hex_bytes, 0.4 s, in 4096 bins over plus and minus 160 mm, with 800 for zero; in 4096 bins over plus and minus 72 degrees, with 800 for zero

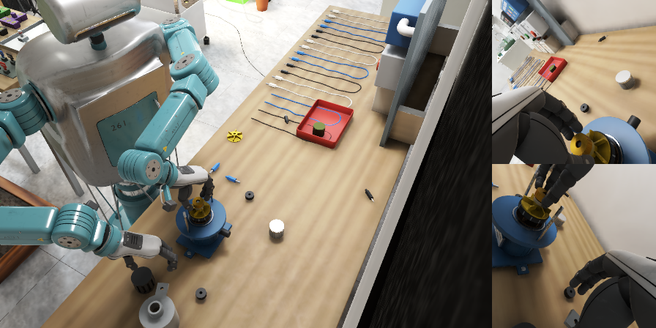R -243 807 442, 0 100 0, 100 0 8, 67, tips 15 6 124, 21 88 126, 4 88 125. L -145 766 591, 0 100 0, -72 0 -70, 32, tips 14 -23 124, 21 -70 125, 4 -70 125. Camera 920, -2 73 68, 100 3 0

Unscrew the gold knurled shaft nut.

7FF8008008008008004E08008008008008008008008008007F781A7FF805800D86A99800800800800800800800800800
